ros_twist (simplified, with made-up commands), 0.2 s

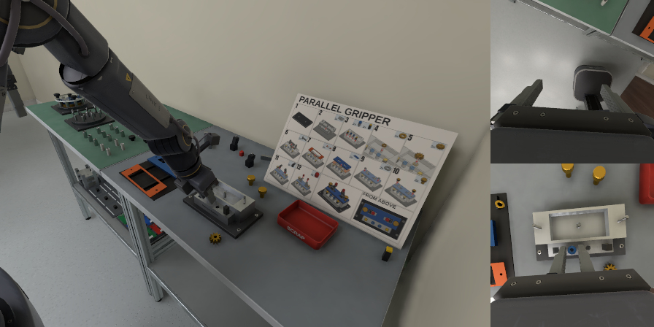R 530 -281 60, 38 -11 -92, -28 -96 0, 22. L 434 297 230, 0 0 -100, 0 -100 0, 110. Base. Camera 93 -574 494, 78 33 -53, 41 -91 4

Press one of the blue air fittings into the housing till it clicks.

right_twist: {linear: {x: -0.003, y: -0.001, z: 0.063}, angular: {x: 0.17, y: 0.63, z: 0.00}}
right_gripper: {position: 0.029}
left_twist: {linear: {x: 0.000, y: 0.002, z: -0.001}, angular: {x: 0.00, y: 0.00, z: 0.00}}
left_gripper: {position: 0.110}
cmd_vel: {linear: {x: 0.000, y: 0.000}, angular: {z: 0.00}}
